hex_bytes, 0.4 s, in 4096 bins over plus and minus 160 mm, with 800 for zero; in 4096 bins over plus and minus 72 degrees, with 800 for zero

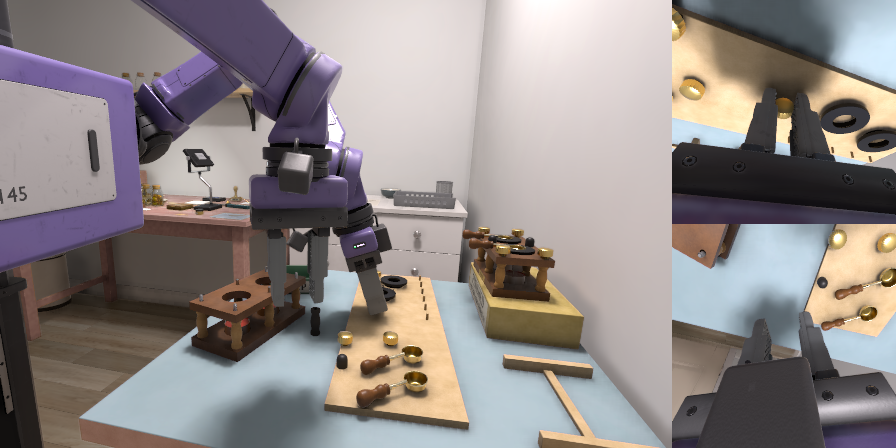R -39 150 376, 0 100 0, 96 0 27, 31. L 67 231 538, 31 95 0, -2 0 100, 18. Base. Camera 263, 0 20 98, 100 -2 0

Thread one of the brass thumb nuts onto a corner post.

800800800800800800AB97E07EA7868D58D26B7E94800800800
